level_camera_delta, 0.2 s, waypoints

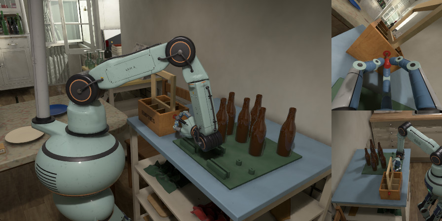R 74 504 1072, -40 11 91, 85 -34 41, 14, tips 0 -14 146, 14 7 146, -13 7 146. Base. Camera 596, 0 39 92, 100 -1 0

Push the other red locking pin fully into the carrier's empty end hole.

R498500504499500500487t500508496i490495495m510495495 B499500500
